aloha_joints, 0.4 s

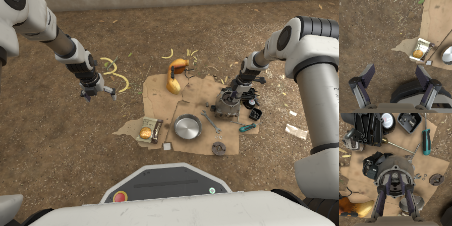R joints 97 14 68 -3 -29 76, 609 -378 150, 0 0 -100, -100 -5 0, 24. L joints 119 0 96 0 -22 0, 563 248 271, 0 0 -100, 0 -100 0, 96. Torso joints 105. Camera 120 -6 900, 49 -4 -87, -8 -100 0
[2.069, -0.002, 1.683, 0.000, -0.383, 0.002, 1.00, 1.691, 0.251, 1.186, -0.061, -0.500, 1.328, 0.25, 0.105]

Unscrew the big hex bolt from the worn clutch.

[2.070, -0.001, 1.684, -0.001, -0.382, 0.002, 1.00, 1.684, 0.249, 1.162, -0.053, -0.521, 1.691, 0.09, 0.105]
